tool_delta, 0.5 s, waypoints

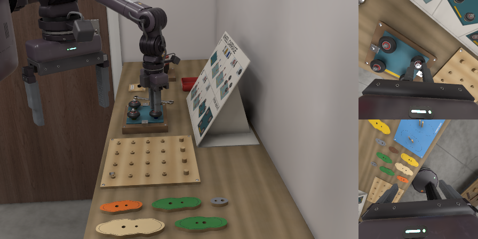R -187 259 662, 0 100 0, -77 0 -64, 110. L -90 506 1294, 0 100 0, 52 0 -85, 19. Base. Camera 571, -1 39 92, 100 2 0

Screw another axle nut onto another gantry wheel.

R500500500 L500500500500500377500 B500500500
